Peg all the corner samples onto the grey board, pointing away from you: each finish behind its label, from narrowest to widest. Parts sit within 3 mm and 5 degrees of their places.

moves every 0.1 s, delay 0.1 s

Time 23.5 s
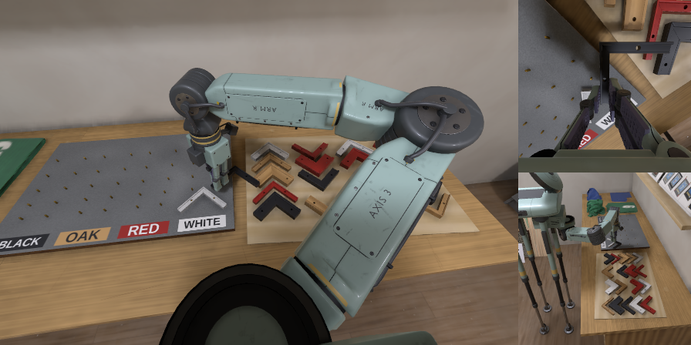C550 R465610337501600500576499435014e552546315 E492550

R434500489e444502539
R433500489500499501500e440500534
R432499488e436509533
R432500488e434514529
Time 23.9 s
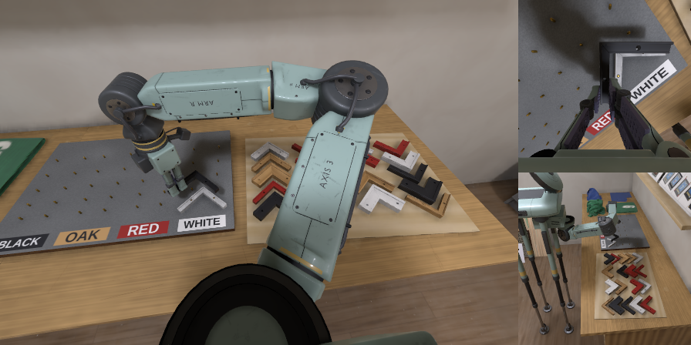C550 R437609332501600500577499436014e527547331 E492550

R433501488e433509521
R432500488e432501512
R432499488501499501500
R432499489
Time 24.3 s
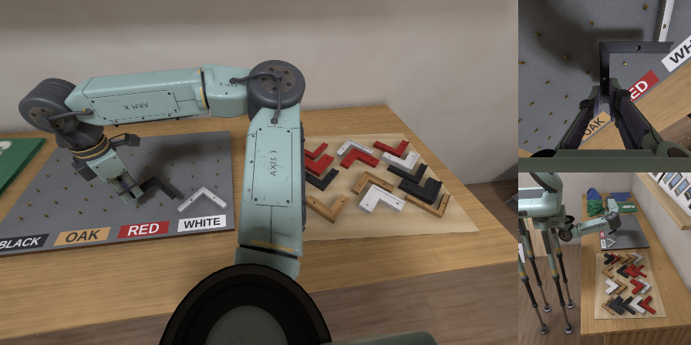C550 R409609327501600500577499436014e499549337 E492550

R433500489
R432500489500499501500
R432500489
R432500489
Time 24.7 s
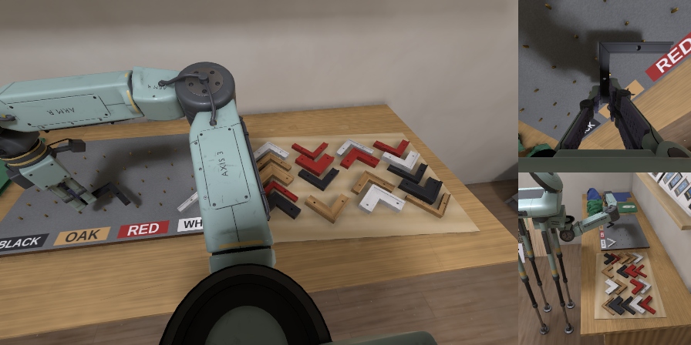C550 R381609322501600499578499437014e471550333 E492550

R433500489
R434500490
R437502491501499501500
R440505491
